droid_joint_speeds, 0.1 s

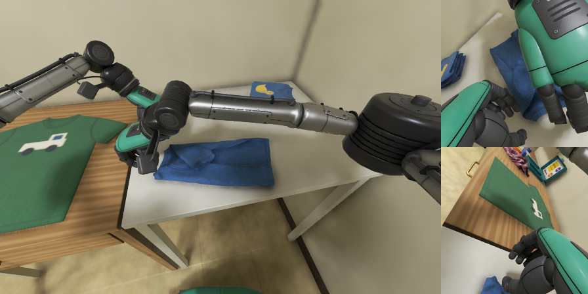R joints 96 11 -87 97 75 -51 1, 442 193 67, 13 7 -99, 10 99 8, 29, tips 15 25 124, 21 69 126, 4 69 125, -13 69 122, -28 71 109. L joints 87 48 -69 82 107 -83 -55, 553 181 68, -6 8 -99, -2 100 9, 28, tips 15 -25 124, 21 -69 125, 4 -69 125, -13 -69 121, -27 -71 109. Torso joints 168. Base. Head 0 34. Camera 185 0 408, 68 0 -74, 0 -100 0

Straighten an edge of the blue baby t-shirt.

[0.17, 0.44, -0.02, 0.33, 0.16, -0.06, 0.38, 0.69, 0.000, 0.000, 0.000, 0.000, 0.000, 0.000, 0.000, 0.000, 0.000, 0.000, 0.000, 0.000, 0.000, 0.000, 0.000, 0.10, 0.06, 0.10, -0.06, 0.00, 0.06, 0.21, 0.69, 0.000, 0.000, 0.000, 0.000, 0.000, 0.000, 0.000, 0.000, 0.000, 0.000, 0.000, 0.000, 0.000, 0.000, 0.000, 0.004, 0.000, 0.000, 0.00, 0.00, 0.00]
